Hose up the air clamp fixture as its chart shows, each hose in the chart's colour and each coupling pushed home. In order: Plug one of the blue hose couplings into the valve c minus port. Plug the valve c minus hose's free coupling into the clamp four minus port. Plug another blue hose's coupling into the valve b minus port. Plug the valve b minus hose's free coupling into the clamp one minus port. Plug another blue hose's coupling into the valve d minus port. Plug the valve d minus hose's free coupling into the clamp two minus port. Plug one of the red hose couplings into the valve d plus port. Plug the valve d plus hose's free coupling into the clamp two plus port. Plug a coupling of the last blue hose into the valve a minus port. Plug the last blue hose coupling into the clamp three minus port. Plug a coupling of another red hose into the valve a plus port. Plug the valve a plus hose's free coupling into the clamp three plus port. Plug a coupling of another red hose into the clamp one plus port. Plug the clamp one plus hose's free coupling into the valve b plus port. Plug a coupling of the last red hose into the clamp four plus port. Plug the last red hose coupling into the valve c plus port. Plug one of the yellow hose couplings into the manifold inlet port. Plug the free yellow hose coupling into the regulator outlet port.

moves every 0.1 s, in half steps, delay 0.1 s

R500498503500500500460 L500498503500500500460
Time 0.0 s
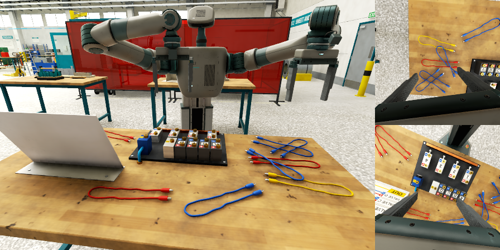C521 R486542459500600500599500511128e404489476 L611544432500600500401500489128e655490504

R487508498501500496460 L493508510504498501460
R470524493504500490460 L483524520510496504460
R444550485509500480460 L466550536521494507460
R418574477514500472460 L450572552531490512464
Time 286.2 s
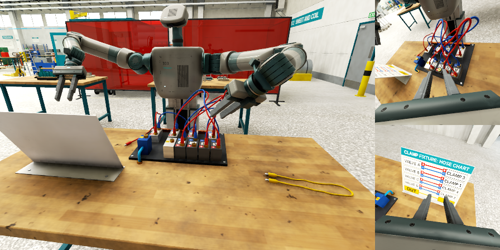C521 R365551460507567426400500491041e325488585 L528557427451566557586528543034e602507463

hold
hold
L482494513491502503500
L459492524483502506500
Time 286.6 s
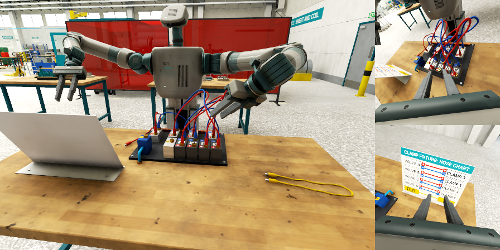C521 R365551460507567426400500491041e325488585 L528557426450566557586528543034e602507463

L426490542472504508500
L401492553463506511500
L379492563456508512500
L368494568452510511500e500470506
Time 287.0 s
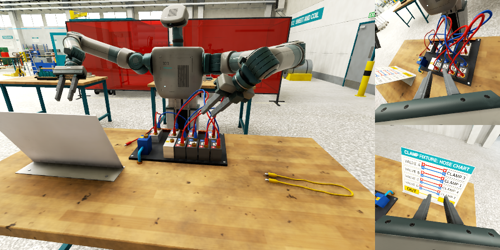C521 R365551460507567426400500491041e325488585 L517556432449571548586537536034e605504466

L362494571449510511500e487464498
L361494572449512508500e469456488
L362494574449512508500e451448481
L362494574450512507500
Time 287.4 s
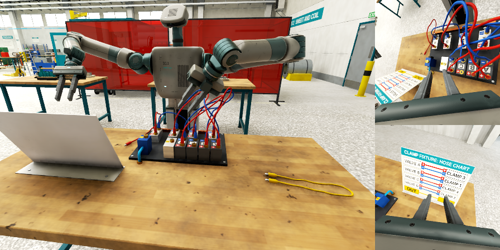C521 R365551460507567426400500491041e325488585 L494556443448580529585549518034e604498466

L362494574449512505500
L362496574449514502500
L362500574449514500500
L366510572449514497500
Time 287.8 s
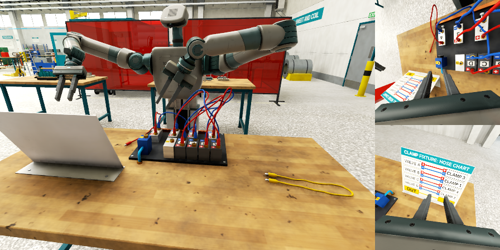C521 R365551460507567426400500491041e325488585 L470555456447585508585553496034e589486461

L378532567451514495500
L391558560451516493500
L405586552451516490500
L413606546451514490500e295538474
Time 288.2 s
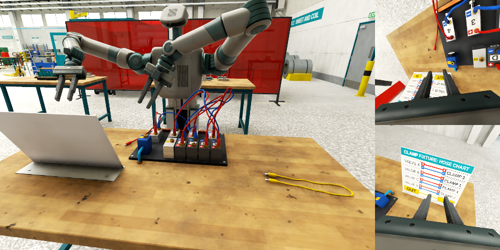C521 R365551460507567426400500491041e325488585 L449560467450586488585545473034e560471458

L418616542451514490500e289564483
L419618543451514487500e279578501
L423616542451512484500e281588519
L430610538452512483500e303616525
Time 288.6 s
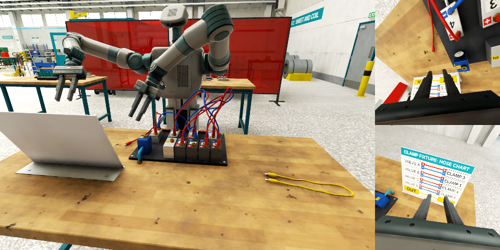C521 R365551460507567426400500491041e325488585 L434580475455583468585529455034e524479455

L446594531456510484500e348630523
L464574521463508486500e395630516
L483556511473504490500e436606509
L494540506483502491500e463578505
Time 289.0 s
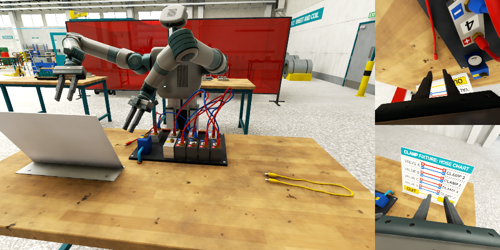C521 R365551460507567426400500491041e325488585 L424597480460577450583507445034e496499459

L499530501e489562497
L500522503e500550494
hold
hold
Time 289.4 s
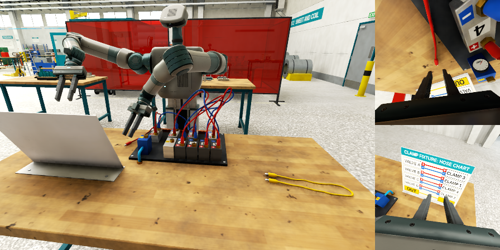C521 R365551460507567426400500491041e324488585 L422603481462575445583500444034e492511459

hold
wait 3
L504498501
hold
hold
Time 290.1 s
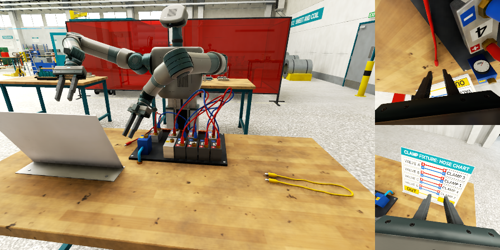C521 R365551460507567426400500491041e325488585 L422604481462575445583500444034e492513459

hold
L504512501499504501500e509528494
L504526501e518560487
L506540503499506501500e526584486
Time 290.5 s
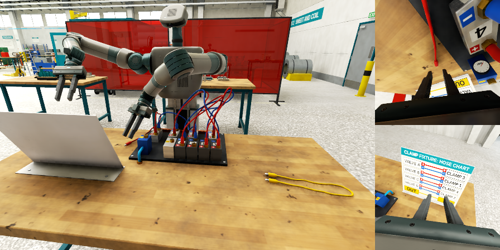C521 R365551460507567426400500491041e324488585 L423605481462574445582500443034e493513458

L504544501e526588489
L504540501e521572493
L503530503e510546499
L503518503
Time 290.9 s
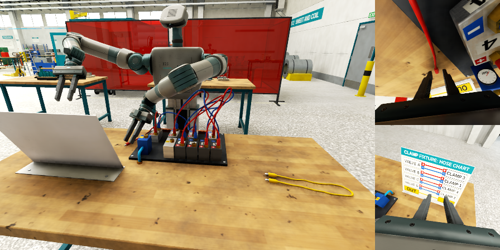C521 R365551460507567426400500491041e325488585 L423612481460574446581500441034e497527456

hold
hold
L501498501500500500466
hold
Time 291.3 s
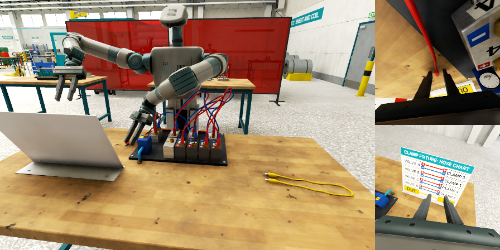C521 R365551460507567426400500491041e324488585 L423614481460574446581500441029e497530456

hold
hold
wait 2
L503484500
L503466500501500501500
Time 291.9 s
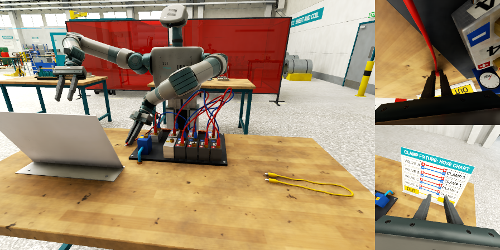C521 R365551460507567426400500491041e324488585 L423614481460574446581500441014e497530456

L504438493508498503500e530454482
L506418483517496506500e553438474
L509396463528492509500e591424464
L513382445538490510500e619422461
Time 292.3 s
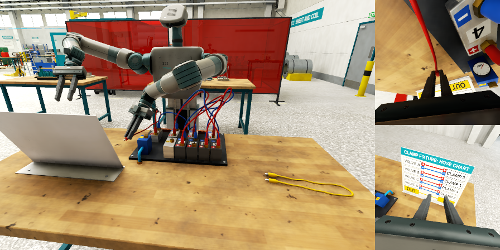C521 R365551460507567426400500491041e324488585 L424604479460577450582505443014e502524454

L516370431542488512500e635418466
L518364424545486512500
L523366421547484510500
L532372421547484507500
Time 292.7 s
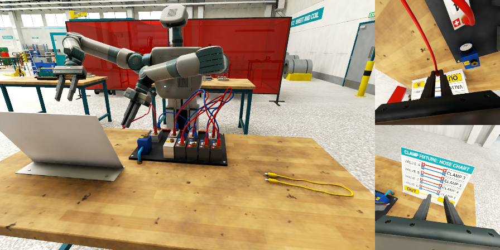C521 R365551460507567426400500491041e325488585 L426582467459585467585523453014e523510448

L557388421545484506500
L581404423547484505500
L604418423547484502500
L618428423547484502500
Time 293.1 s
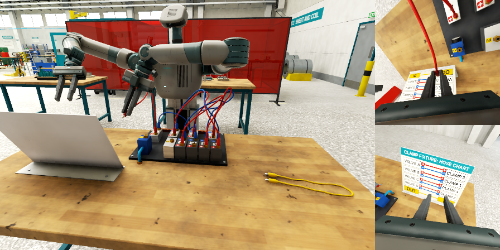C521 R365551460507567426400500491041e325488585 L436563453458590487588536470014e545503447

L626440426545482498500e609504514
L631450430547482496500
L638470440547482493500
L643492449547484490500
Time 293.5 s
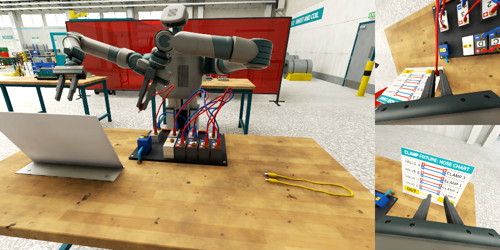C521 R365551460507567426400500491041e325488585 L457553439460591508591541490014e566504449

L649514457545484489500
L652530466545484486500
L646548477544484485500
L634564491544484482500
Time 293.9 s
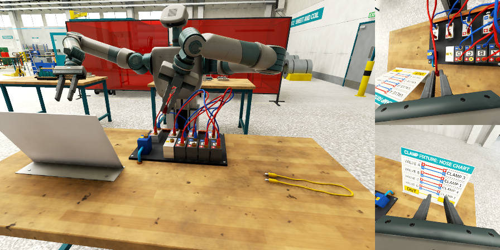C521 R365551460507567426400500491041e325488585 L482555431463588529593536510014e580509452

L619578512543484481500
L600580531544486479500
L580562547543486478500
L565538554541488479500
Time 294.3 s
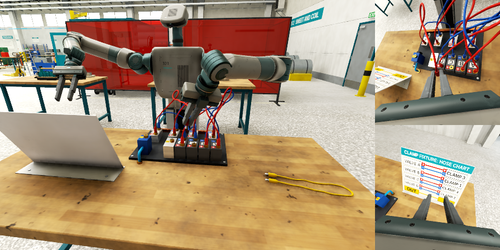C521 R365551460507567426400500491041e325488585 L502568433469582548594520527014e588517455

L545532548534490480500
L528538534528492483500
L514556520520496489500
L506568511513498493500
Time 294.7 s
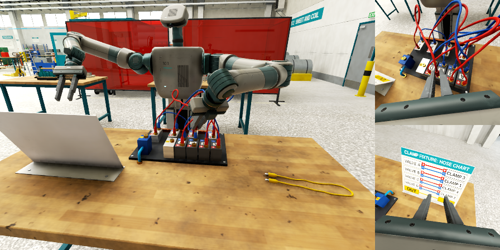C521 R365551460507567426400500491041e325488585 L509575440474574562594503535014e591522456

L498562513
L496548518
L496528521
L497514520e506500503
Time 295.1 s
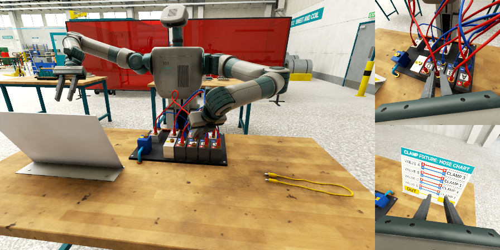C521 R365551460507567426400500491041e325488585 L509585442475572565593500536014e589529455

Le500496500
L499498507
hold
hold
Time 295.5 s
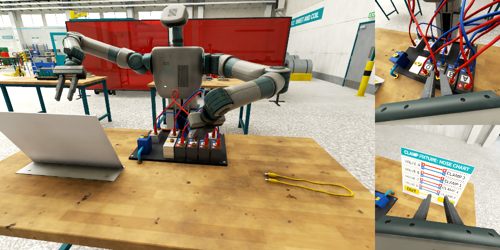C521 R365551460507567426400500491041e325487585 L508586444475572565593500536014e590528456

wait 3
L501504501
L501508501497500500500
L501514501
L501514501
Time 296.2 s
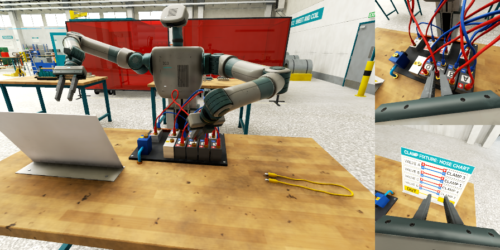C521 R365551460507567426400500491041e325488585 L508587444475572565593500536014e590529456

L501516501
L501514501
hold
L503504503499498499500
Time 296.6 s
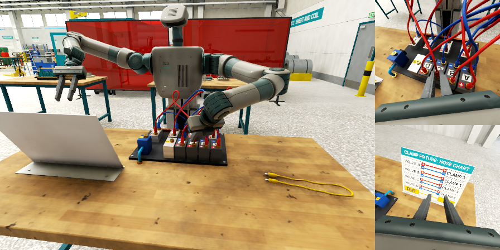C521 R365551460507567426400500491041e325487585 L508590444475573564593501536014e590530456

hold
hold
L504502501500500500500
hold
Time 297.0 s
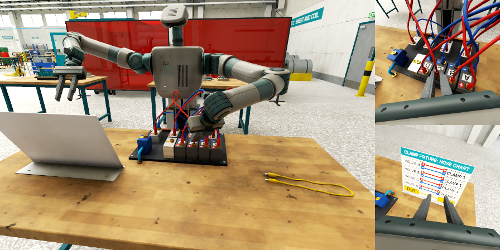C521 R365551460507567426400500491041e325488585 L508590444475573564593500536014e590530456

hold
L504508501
L504514501
L504520501
L504524501
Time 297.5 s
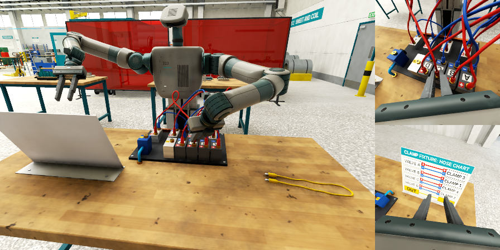C521 R365551460507567426400500491041e325488585 L508591444475573564593501536014e590530456

L504526501
L504528501
hold
L504520501
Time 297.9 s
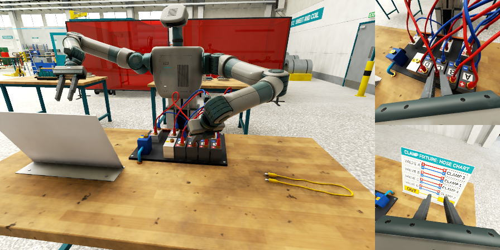C521 R365551461507567426400500491041e324488585 L508593444474572564593501536014e589532456

hold
hold
L504508501
L504500501497500497510
L504498501496500499509
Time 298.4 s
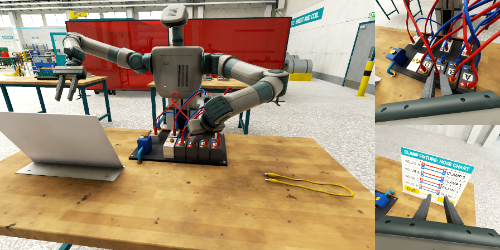C521 R365551461507567426400500491041e324488585 L508593444475572565593500536014e589532456

hold
hold
L501492501
L506484492
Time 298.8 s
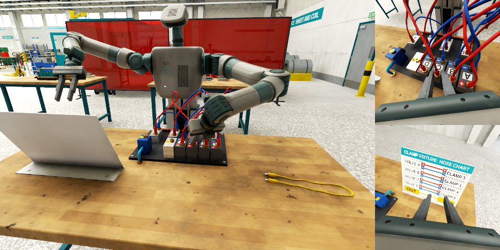C521 R365551460507567426400500491041e325487585 L508593444475573564593500536023e590531456

L511470477
L519448459
L523432446499502501500
L527418437496508507500
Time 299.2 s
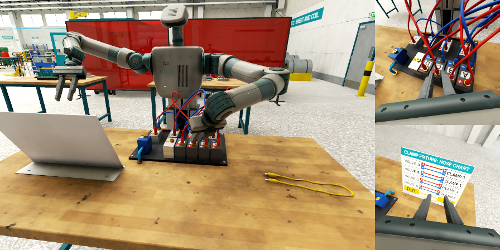C521 R365551460507567426400500491041e325488585 L510588441475573563593500536023e589529455

L530412434491514517512
L536406437483524531500
L544404445476532544500
L558404457468540551500
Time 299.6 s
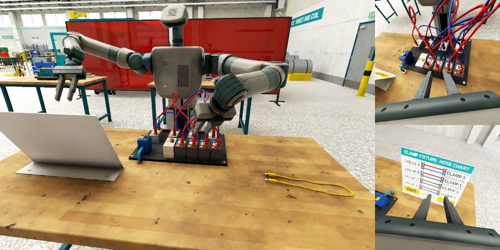C521 R365551460507567426400500491041e325487585 L514574429473574562595510529035e586523454

L574412464464546555500e542464520
L592430468461548555500e552468527
L606452468459548555500e558476530
L618476468457548553500e561490536
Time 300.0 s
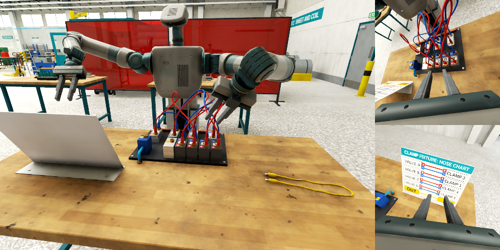C521 R365551460507567426400500491041e325487585 L526558421464575555590543499035e594516457

L623488466456548552500e553494532
L623504466454548551500e548504532
L618518468452550548500e539520526
L603544474449550545500e538534524
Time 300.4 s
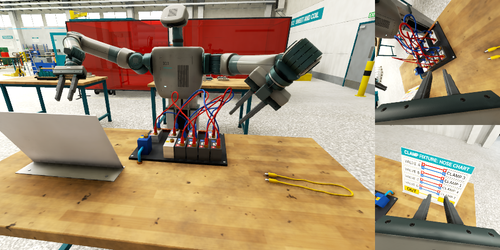C521 R365551460507567426400500491041e325487585 L546555415454576547567564462035e604515464

L591568478447548543500
L577590481446548542500
L571606484445548541500
L565614486443548539500
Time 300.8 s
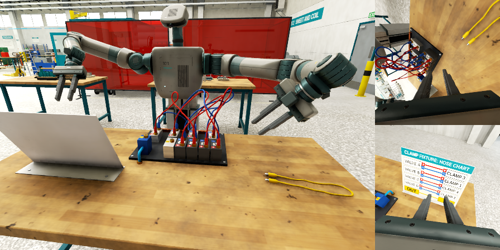C521 R365551460507567426400500491041e325488585 L563566410446575538533561428035e611522469

L564616488440548536500
L561612488439546535500
L557604489439544532500
L542588492445540526500
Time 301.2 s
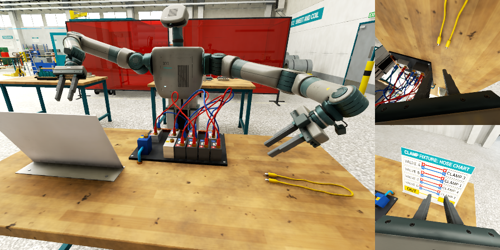C521 R365551460507567426400500491041e325488585 L574585407438573529498535407035e615534473

L530572496452534522500
L516554499465524515500
L507540501477514508500
L503528503489508503500
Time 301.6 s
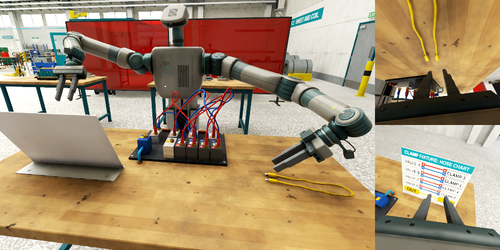C521 R366551460507567426400500491041e325488585 L580599406433571522474505403035e616542476

L501520501
hold
L499504501
hold
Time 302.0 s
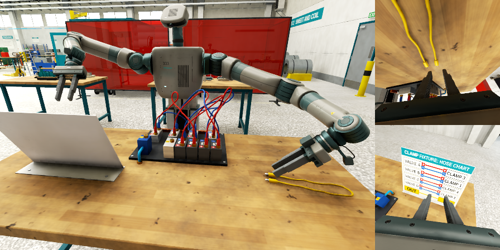C521 R366551460507567426400500491041e325488585 L580604406432571521471500404035e616544476

hold
hold
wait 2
L497498503
hold
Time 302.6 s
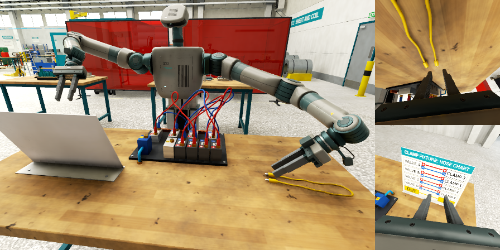C521 R365551460507567426400500491041e325488585 L580604406432571521471500404035e616544476

hold
hold
L500510503
L500524503
L499538504
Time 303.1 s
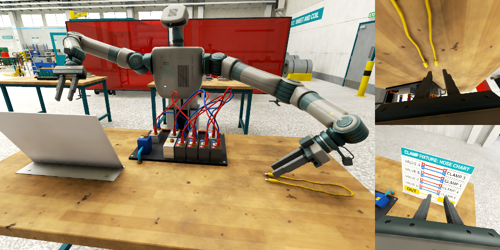C521 R365551460507567426400500491041e325488585 L580604406432571521471500404035e616544476

L497544503
L500540503
L500530503
L500516503
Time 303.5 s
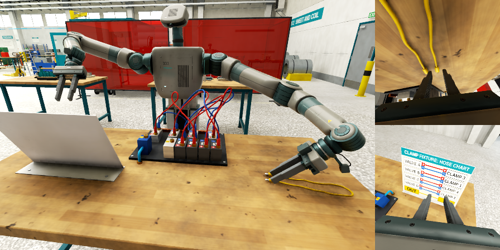C521 R365551460507567426400500491041e325488585 L580612406432571521471500404035e614547475

hold
hold
L500498503500502500466
hold
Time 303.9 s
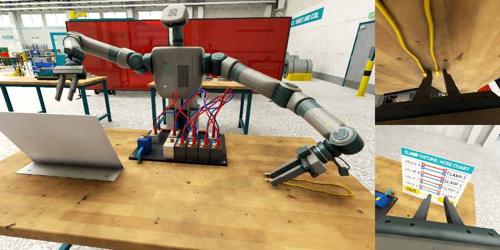C521 R365551460507567426400500491041e325488585 L580614406432571521471500404035e613548475

hold
hold
hold
hold
L499484501
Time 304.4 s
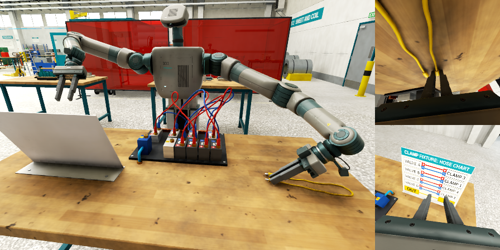C521 R365551460507567426400500491041e325488585 L580614406433571521470500405013e612548474

L499468501500498497500
L493444501501498493500
L483424503504498487500
L463402503507498482500e517442500
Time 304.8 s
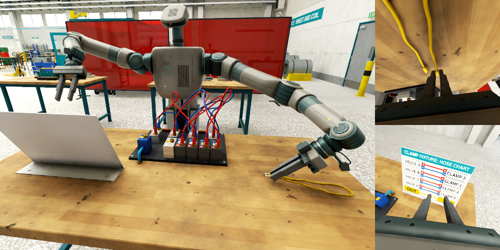C521 R366551460507567426400500491041e325488585 L579608406434572521471501404013e615546476

L445390504512496475500
L429380505512494469500
L421376505512494466500
L417372504512494466500
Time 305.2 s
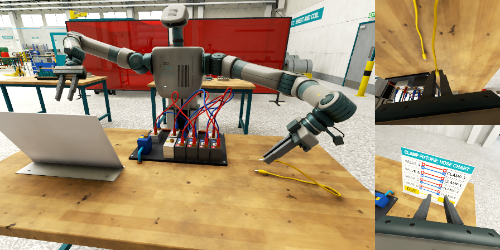C521 R366551460507567426400500491041e325488585 L569589406446581524475512404013e617536475

L414374504512494466500
L411378504510492465500
L407384505509492463500
L394400506509492463500e413410440
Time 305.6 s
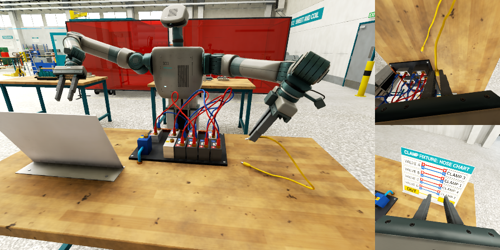C521 R365551460507567426400500491041e325488585 L554568407463589527482522404013e611523468

L383414506507492462500e399396443
L370432505506492463500e382398442
L363442506503492463500e367400448
L359448505503490463500e349402455
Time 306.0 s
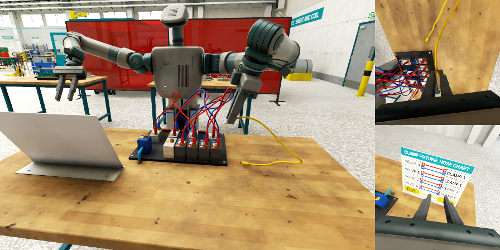C521 R365551460507567426400500491041e325488585 L534554407482594530493529405013e595507459

L359450505502490465500e333406462
L360452506500490463500e316412473
L361458507499490465500e308430481
L370478510497490463500e306450491
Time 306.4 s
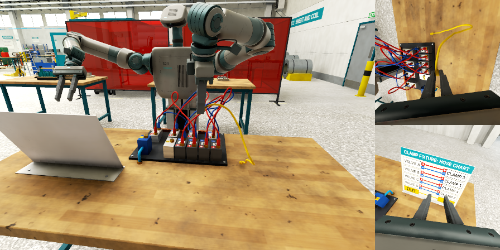C521 R365551460507567426400500491041e325488585 L509546408501595531505531405013e568491452

L380504515497492463500e315480500
L397546520497492463500e332512500
L412578528495492463500
L432598542495492463500
